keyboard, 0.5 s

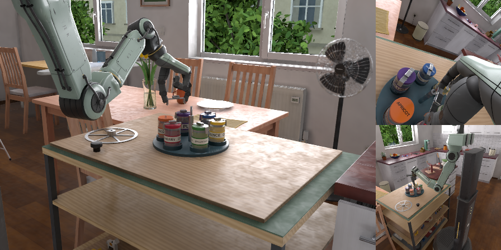R -40 266 1298, 1 100 0, 94 -1 35, 37, tips 19 18 149, 18 94 150, 8 54 76, -14 51 68. Base. Camera 457, 0 27 96, 100 -1 0

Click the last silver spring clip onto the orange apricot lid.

> a36 f37 w29 q8 x15
